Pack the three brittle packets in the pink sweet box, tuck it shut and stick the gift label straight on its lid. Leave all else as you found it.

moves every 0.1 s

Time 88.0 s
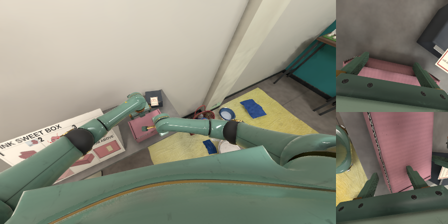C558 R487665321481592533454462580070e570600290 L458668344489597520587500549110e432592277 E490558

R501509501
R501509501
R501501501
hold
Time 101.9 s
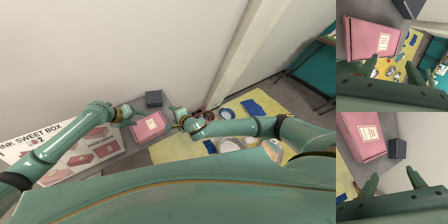C558 R509630324462563567468423555069e605588288 L467633318553578532568438540070e397593246 E490558

hold
hold
hold
hold
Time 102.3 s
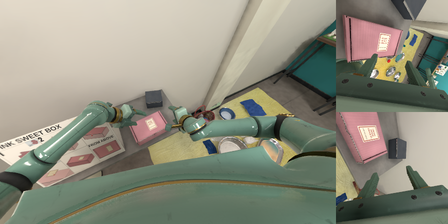C558 R509630324462563567468423555069e605588288 L467633318553578532568438540070e397593246 E490558

done
